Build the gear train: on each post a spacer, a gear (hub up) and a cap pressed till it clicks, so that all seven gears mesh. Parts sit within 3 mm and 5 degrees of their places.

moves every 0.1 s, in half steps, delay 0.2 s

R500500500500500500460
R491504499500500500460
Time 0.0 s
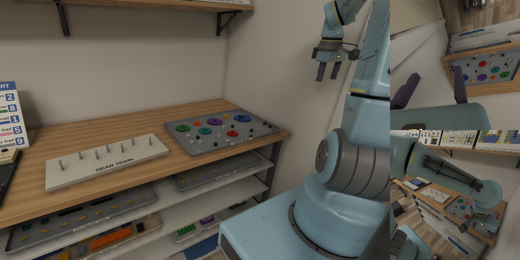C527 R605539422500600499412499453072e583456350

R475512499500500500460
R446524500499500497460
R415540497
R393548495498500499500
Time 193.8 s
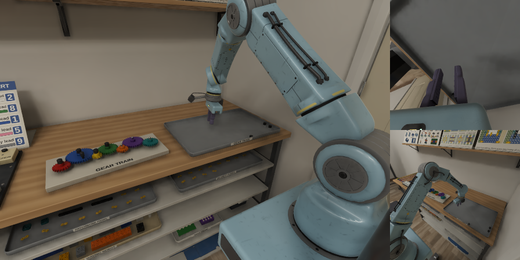C527 R521592454492600498476500597024e536490394

R617500546502488497500
R622500547501488494500
R620500545501490494500
R617500546502490497500
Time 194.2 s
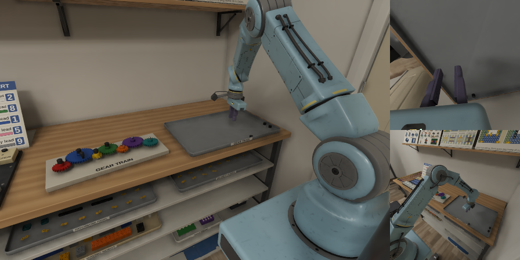C527 R547592465495600498468500595024e549492401

R622500547502490497500
R620500545502490497500
R610506542502490497500
R596516538502490497500
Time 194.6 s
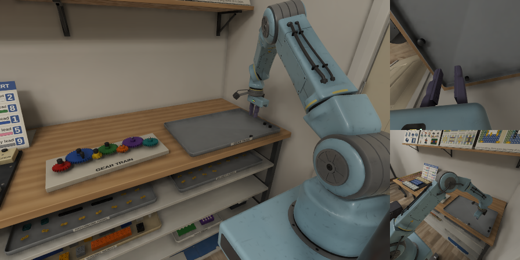C527 R573592474498600499460500592024e563497408

R572536528502492497500
R542552516
R516548508
R505532503
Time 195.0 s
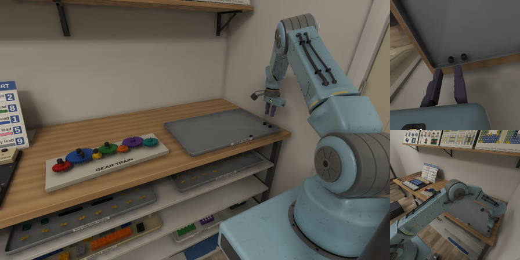C527 R591598481500600500454500589024e573506414

hold
R500504500
hold
hold
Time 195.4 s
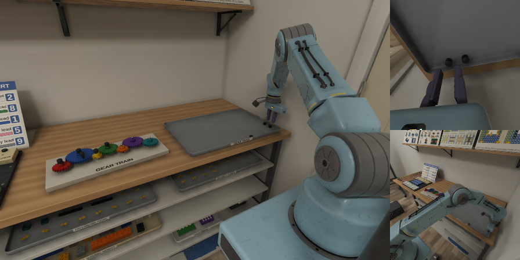C527 R592604482500600500454500589024e574509416

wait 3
R501508498
R500518496
R501530494
R501534494
R503528495
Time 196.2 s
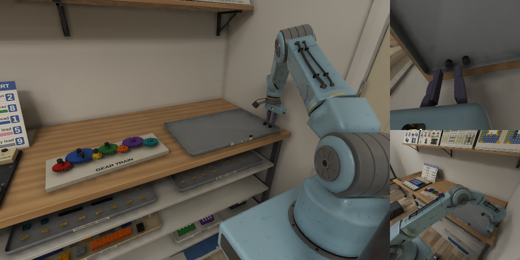C527 R593606482500600500454500589024e574510416

R500516496
R499508497
hold
hold
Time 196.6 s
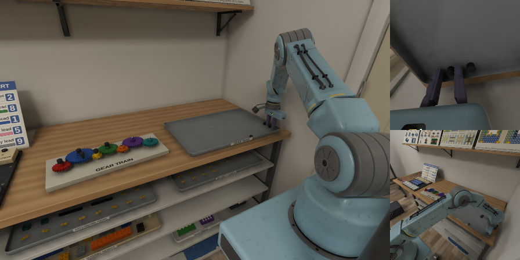C527 R593612480500600500455500589024e574512417

R500500500500500500476
hold
hold
hold
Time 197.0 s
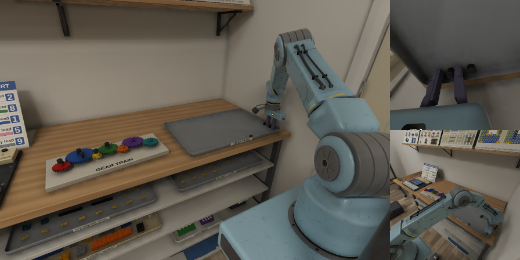C527 R593612480500600500455500589019e574512417

hold
hold
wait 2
R500482500
R500462500
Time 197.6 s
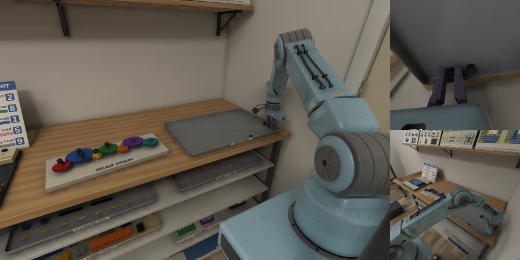C527 R593612480500600500455500589015e574512417

R495436497
R487418494
R461424483498504499500
R432450473498508499500
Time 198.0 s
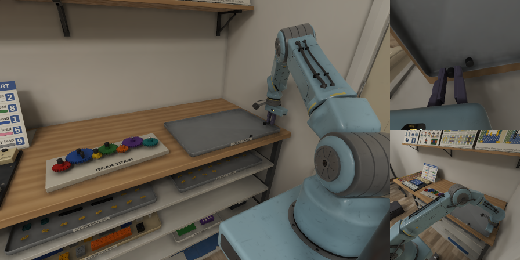C527 R592601480500600500455500589015e572504413

R403476459500510500500
R389492451500512500500
R383498449500514500500
R385500450499514502500
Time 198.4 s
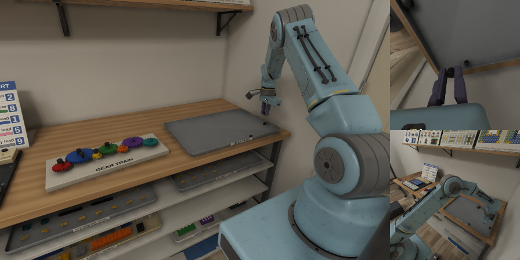C527 R576592473500600500460500592015e560494406

R383500449499514502500
R383500449500512500500
R383500449500512500500e435484460
R383500449500512500500
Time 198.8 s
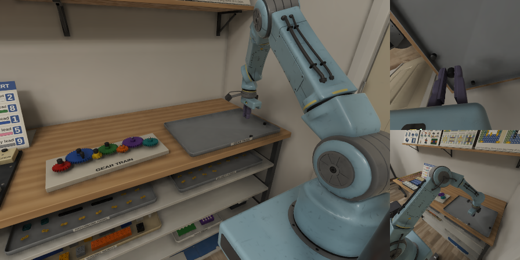C527 R551592462500600500470500595015e544489397

R387500452499512502500
R386500449497514501500
R383500449500514500500
R381502448500512500500
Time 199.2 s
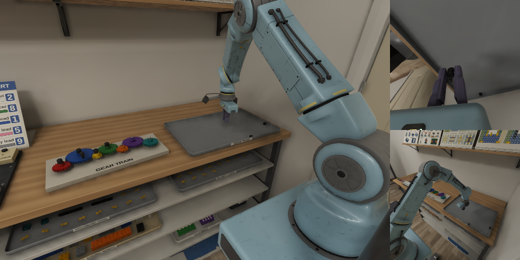C527 R523592450500600500481500598015e530487388

R383502449500512500500
R383500449500514500500
R381498448500514500500
R383500449499512502500
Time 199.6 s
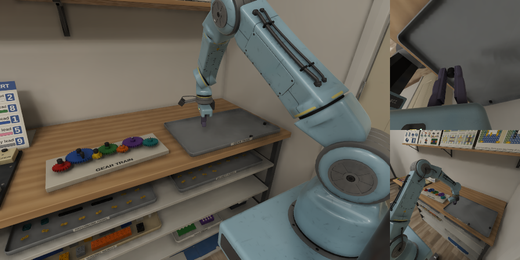C527 R501592440500600500489500599015e515489378

R381500448499512502500
R383500449500514500500
R383500449500514500500
R386502449500512500500
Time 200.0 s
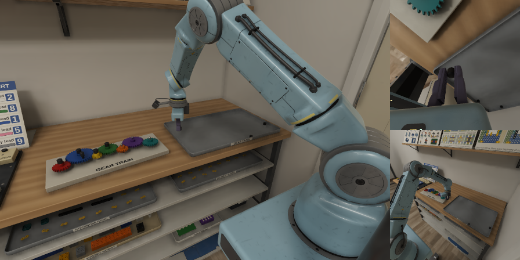C527 R475592429500600500499500600015e503495368

R388500450502512501500
R391500452501512503500
R407506460499510502500
R429512470500508500500
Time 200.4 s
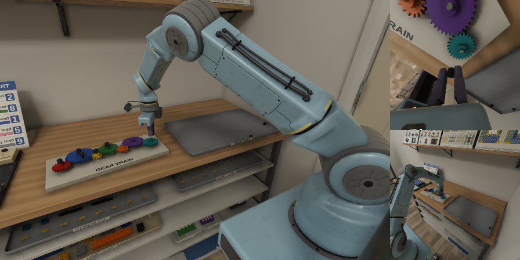C527 R450592418500600500509500600015e492503359

R455516482
R477518491500502500500
R492512498
hold
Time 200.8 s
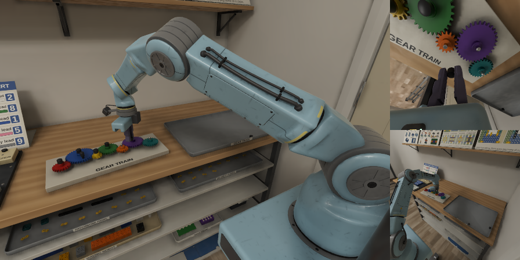C527 R437594412500600500514500599015e487511357

hold
hold
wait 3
R492500502
R482502503
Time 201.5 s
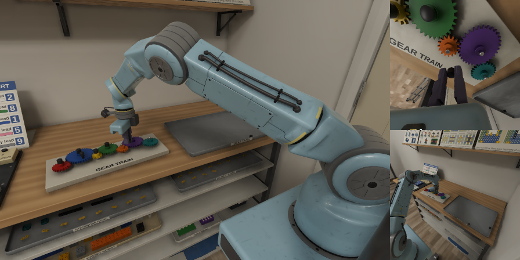C527 R436596412500600500515500599015e487511357

R471504506
R463504508
R468504506
R481504505
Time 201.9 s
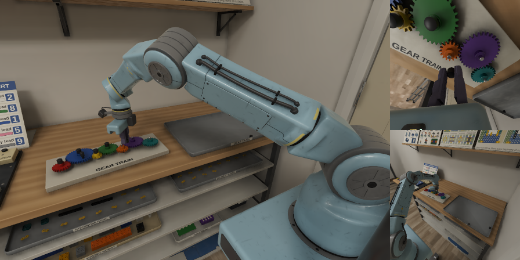C527 R431596413500600500515500599015e485517359

R492506502
R497514501
R500518500
R500520500
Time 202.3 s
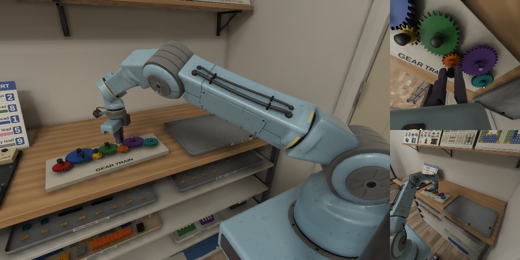C527 R428597414500600500515500599015e484521361

R500520500502500501500
R500518500
hold
hold
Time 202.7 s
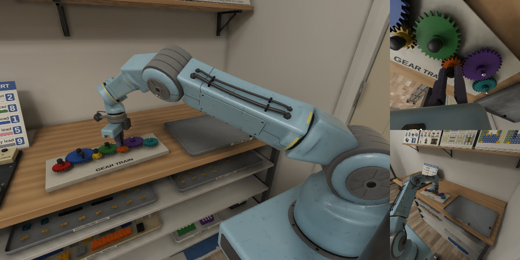C527 R428600414500600500515500599015e484522361

R499504502
R499494502
R499490502
hold
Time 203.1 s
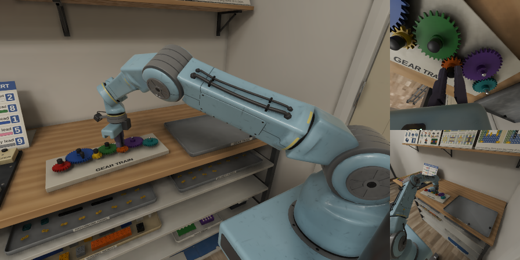C527 R428600414500600500515500599015e484522361

hold
R501494503500500500510
R501498503500500500509
R502502501
R500504500
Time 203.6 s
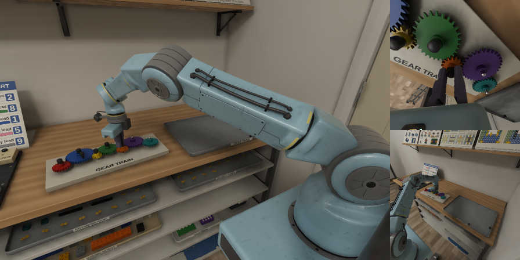C527 R428600414500600500515500599022e484522361

hold
hold
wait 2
R503486499
R511470502500502500500
